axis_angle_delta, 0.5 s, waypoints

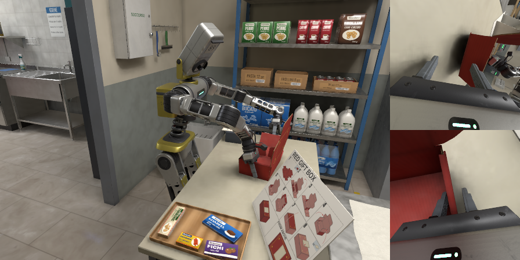R 450 -116 25, 36 -19 -91, -16 -98 14, 33. L 508 289 65, -1 -79 -61, -12 -60 79, 77. Base. Camera 543 -1261 700, -32 87 -36, 94 35 0

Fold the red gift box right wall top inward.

right position: 0.1 -0.2 -1.2; rotation: -0.73 -0.60 -0.32 1.7; gripper: 3.3
left position: 0.2 0.0 -0.2; rotation: 0.79 0.59 0.18 0.3
base: 0.0 0.0 0.0
